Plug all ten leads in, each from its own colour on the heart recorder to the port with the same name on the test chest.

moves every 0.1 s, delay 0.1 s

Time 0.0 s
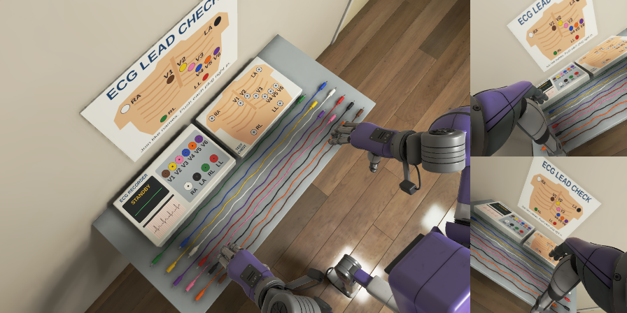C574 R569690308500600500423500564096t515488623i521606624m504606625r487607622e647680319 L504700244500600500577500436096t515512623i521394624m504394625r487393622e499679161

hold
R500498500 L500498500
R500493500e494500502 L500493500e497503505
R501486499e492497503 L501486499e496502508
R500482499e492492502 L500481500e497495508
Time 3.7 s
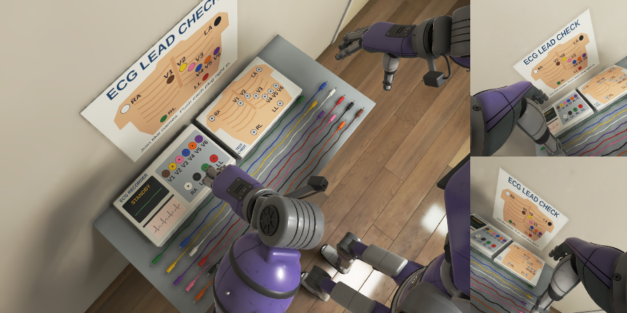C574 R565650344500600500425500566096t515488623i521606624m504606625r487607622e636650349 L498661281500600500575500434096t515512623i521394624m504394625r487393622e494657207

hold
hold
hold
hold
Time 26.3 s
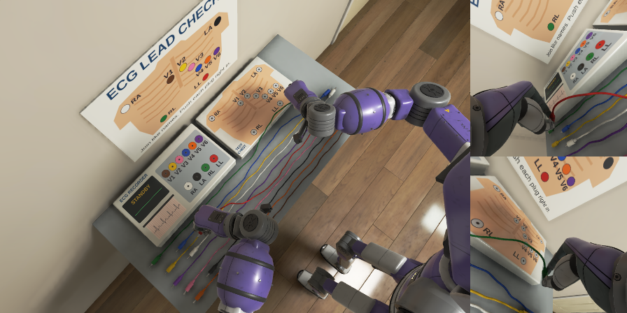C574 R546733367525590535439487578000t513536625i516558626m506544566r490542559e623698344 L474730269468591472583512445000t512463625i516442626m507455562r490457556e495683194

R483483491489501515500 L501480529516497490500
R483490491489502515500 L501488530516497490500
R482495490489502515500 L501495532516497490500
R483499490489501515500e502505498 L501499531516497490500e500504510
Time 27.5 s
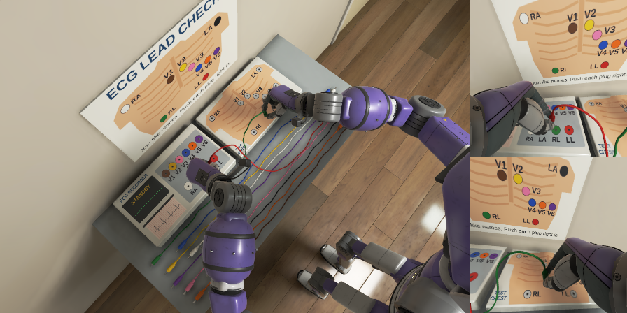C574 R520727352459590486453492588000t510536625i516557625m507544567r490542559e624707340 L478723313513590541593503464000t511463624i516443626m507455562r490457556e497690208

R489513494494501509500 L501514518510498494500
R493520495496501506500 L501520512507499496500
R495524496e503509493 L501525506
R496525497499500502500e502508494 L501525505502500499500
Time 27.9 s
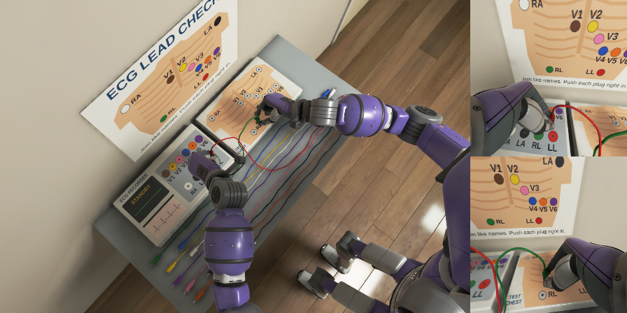C574 R515734349449583479455495589000t510536625i516557625m507544567r490542559e625712335 L479730320519583553594500466000t511463624i516443626m507455562r490457556e499695211

R497523499499500502500e502509493 L500523504502499499500
R498519499e501508494 L500519502
R498510499e500504497 L500510502501500500500
R499505499500500501500
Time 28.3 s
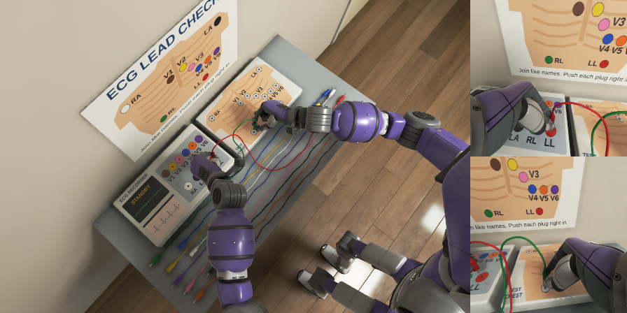C574 R514743348448582478455495589000t510536625i516557625m507544567r490542559e625716333 L479738322519582555594500467000t511463624i516443626m507455562r490457556e502700212

hold
hold
hold
hold
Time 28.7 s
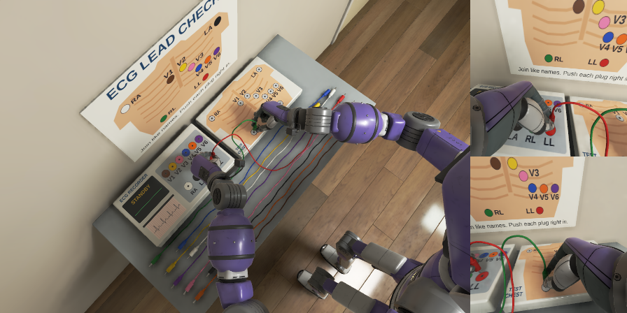C574 R513743348447582478455495589000t510536625i516557625m507544567r490542559e625716332 L479739322519581555594500467000t511463624i516443626m507455562r490457556e502701212

hold
hold
hold
hold
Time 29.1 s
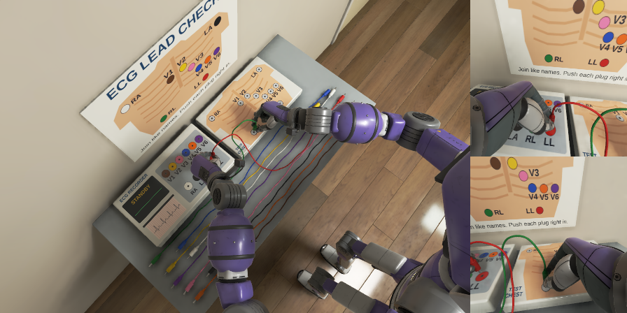C574 R513743348447582478455495589000t510536625i516557625m507544567r490542559e625716332 L479739322519581555594500467000t511463624i516443626m507455562r490457556e502700212

R499502500498500498500 L500502500
R499504501496500496500 L499504500500500499500
R499507501496501496500 L499507500
R499509501497501497500 L499508500499499499500
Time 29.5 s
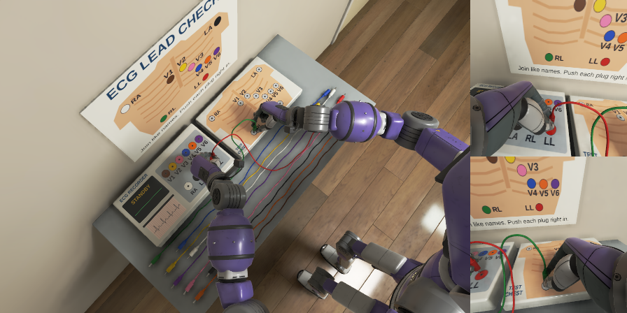C574 R513745348450583475455500589000t510536625i516557625m507544567r490542559e624716333 L478740322520581555594499467000t511463624i516443626m507455562r490457556e502701212

R499509501498500498500 L500509500
R500507500 L500507500
R501506500 L500506499
R501506500t502509498i501492498m500500499 L501506499
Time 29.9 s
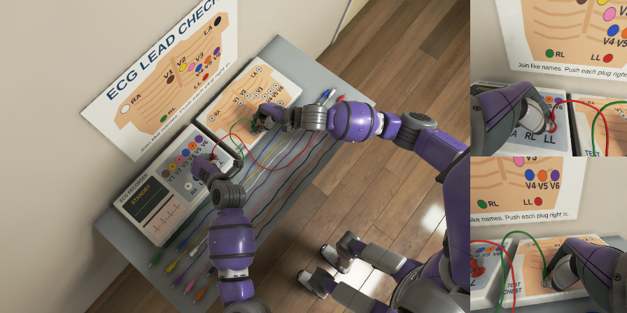C574 R513748348451583473455503589000t510536625i516557625m507544567r490542559e623716332 L478743322520581555595498468000t512463624i516443626m507455562r490457556e503702213

Rt502511497i501491497r500500499
Rt502512497i502490497m500501498 L500505500
Rt502512496i502489496m500501498r500500498
Rt502514496i502488496m500501498r500501498
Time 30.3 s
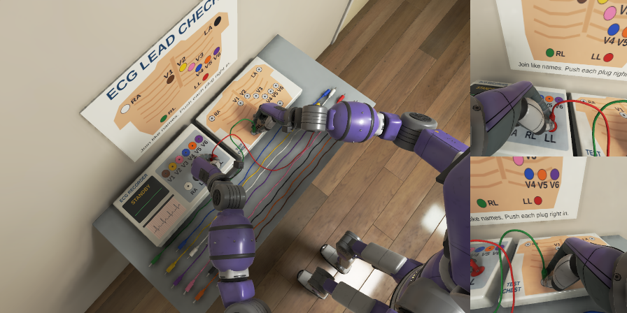C574 R513748349451583473455503589000t511537625i516557626m507544565r490542558e623716332 L478744322520581555595498468000t512463624i516443626m507455562r490457556e503702213

Ri502487495m500500498
Rt502516494i503485494 Lt503483495i503516494m500500501
R499503500t505514495i502487495 L501504500t504475490i505524489r500500501
R499504500t506515494i502487494m500500501r500499501 L501506500t504472488i505527487
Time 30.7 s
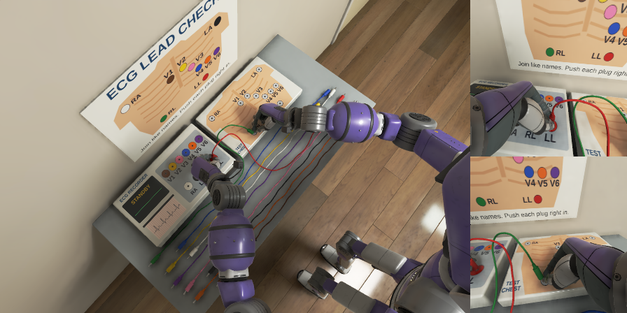C574 R513749348452583473455503589000t511543623i518551624m507545563r490543556e623716332 L478744322520581555595498468000t512463625i516443626m507455563r490457556e503702213

R500504499t506515494i502486494 L501507500
R500503500t506517493i502485493 Lr500500499
Rt505517493i499485493
hold
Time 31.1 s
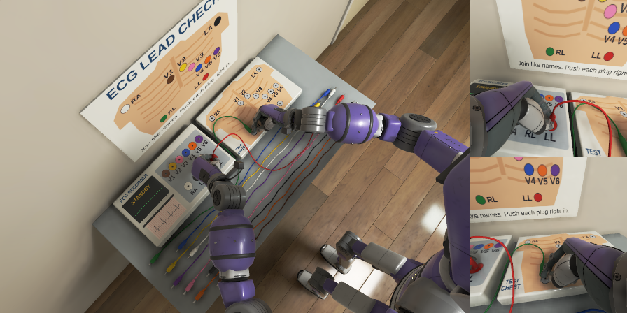C574 R513751348452583473455503589000t511551620i521545622m507545564r490542557e623717332 L479744322520581555595499468000t511462624i517444626m507455563r490457556e503703213

Rt507511495i501488493m500500499 L499500500500500500500
Rt508513494i503487493r500501499
Rt508513493i504487493 L500501501
R500500500i504488494m500500499 Lt508476490i504524488m500500499
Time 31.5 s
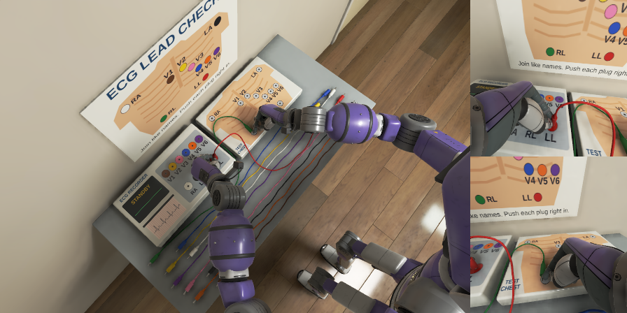C574 R513751348452583473455503589000t508551620i518544621m506545564r490543557e623717332 L478744322519581555595499468000t509452621i517449624m507455563r490457555e503703213

Rt507512494 Lt509485493i503520490
Rt507510495i504492496m500500499r500500499
Rt505502499i503499501m500501497r500501498 Lt509486494i503518491
Rt504494502i502507504r500501498 L500500500500500500500t507495498i502510496m500499498r500499498
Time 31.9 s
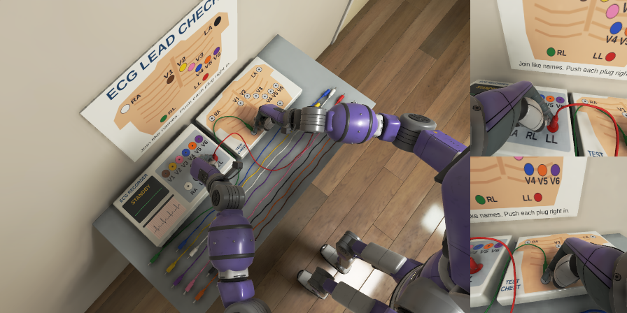C574 R513751348452583473455503589000t508552619i518542621m506545563r490543556e623717332 L478744322519581555595499468000t509451620i518449624m507455562r490457555e503703213

Rt504492503i502509505m500499500r499500500 Lt506504501i500501500m500499497
Rm500499504r500499503 Lt505506502i499498501m500500501r500500501
Rm500498505r500498504 Li499499500m500501504r500501503
Rt502495501m500499504r501498504 Lm500502505r500502504
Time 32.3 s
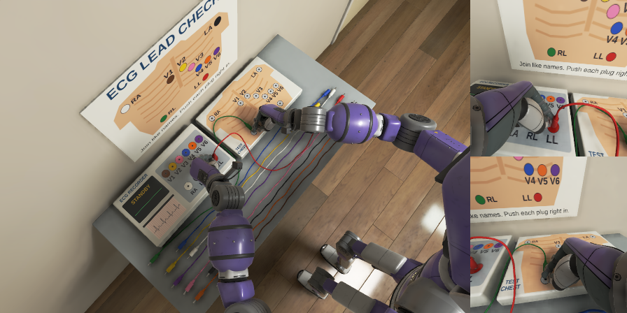C574 R513751348452583473455503589000t509548620i520547624m506545563r490543556e623717332 L477744322519581555595499468000t510455621i518447625m507455561r490456555e503703212

Rm500499503 L500500500m500501504r500502504
Rm500500502 Lm500501503
Rr500500501
Rm500500501 Lt504501500r500500501
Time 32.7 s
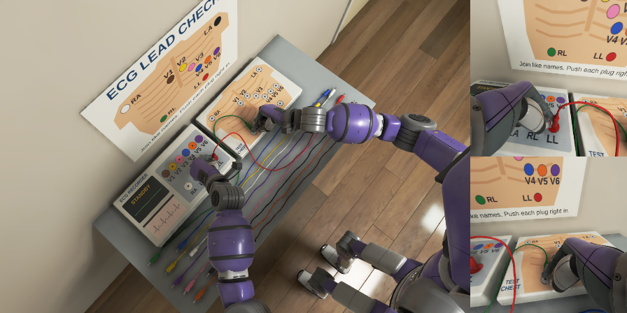C574 R513750348452583473455503589000t509545620i520547625m506544567r490541559e623717332 L477744321519581555595499468000t511457622i518447625m507456567r490459559e503703212

Ri501504501 Li501500500m500500501
Rt502496502i501505502m500500502r500500502 L502501502t503503501i500498501m500500502r500500502
Rt501492502i500507502m500500504r500499504 L504501502t503508501i500494501m500500505r500501504
Rt502489502i499510501m500500506r500499505 L504501502t503511502i499492501m500500506r500501505
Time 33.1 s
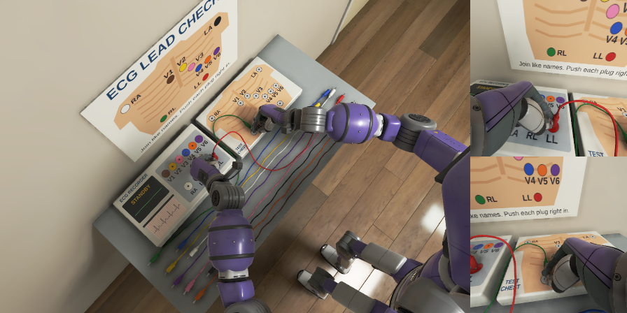C574 R513751348452583473455503589000t511542621i521553626m506544569r490541561e623717332 L478744322519581555595499468000t512459622i518445625m507457569r490459561e503703212

Rt502490501i498509500r500499504 Li499493500r500501504
Rt502494501 Lt502507501i497495500
Rt501498501i498503500 Lt500502501i498498500r500500501
Rt501500501 Lt501500501i499501500
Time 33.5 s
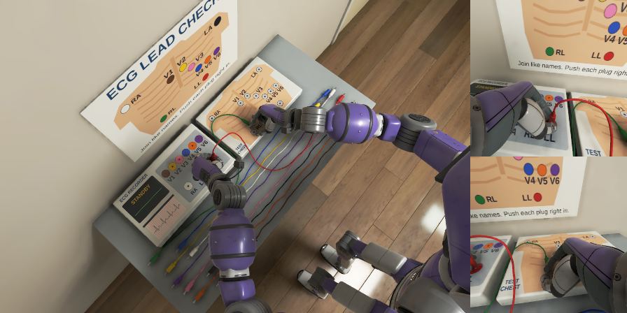C574 R513751348452583473455503589007t513531623i519562627m506544574r490540566e623717332 L479744322519581555595499468007t515469624i516437626m507456574r490460566e504703213

hold
Ri498500499
Rt501500500
Ri498500499
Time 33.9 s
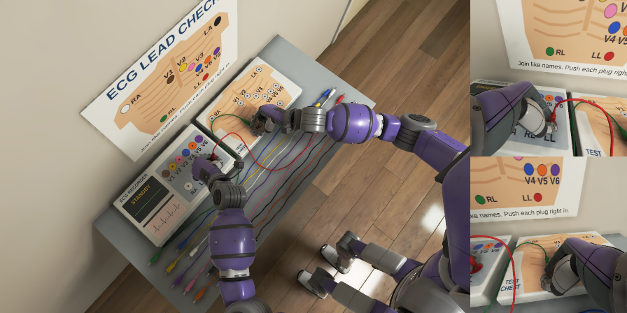C574 R513751348452583473455503589006t514532624i517562626m506544574r490540566e623717332 L479744322519581555595499468006t515469625i516438626m507456574r490460566e504703213

R501499500t501500501 L500500499500501500500
R501497500501500501500 L501500500
R500494500501500502500 L503499502500501501500
R500494500501500503500 L503499503
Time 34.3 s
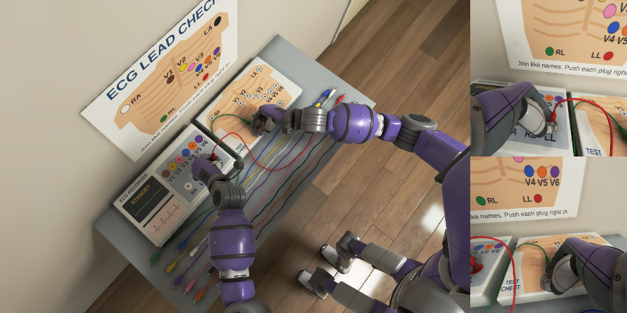C574 R513750348451583474455502589006t514531625i516562626m506544574r490540566e624717332 L479744322520581555594499467006t515469625i516438626m507456574r490460566e503703213

R500496500 L502500502
L501500501t500499499
R500499500 L501500501
hold
